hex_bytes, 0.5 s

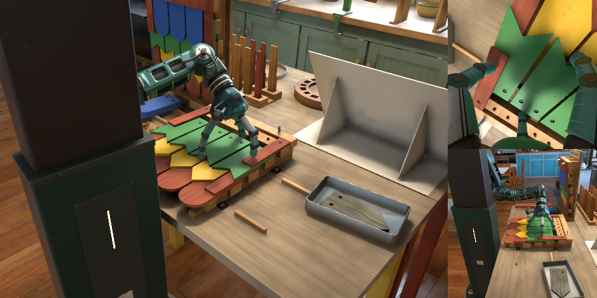R 38 560 910, 18 97 -17, -69 25 68, 146, tips 0 -60 152, 80 46 148, -79 45 149. Base. Camera 633, 1 53 85, 100 -1 0

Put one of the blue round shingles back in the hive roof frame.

8037B76E080080080003B800800800800800800800800800800800800
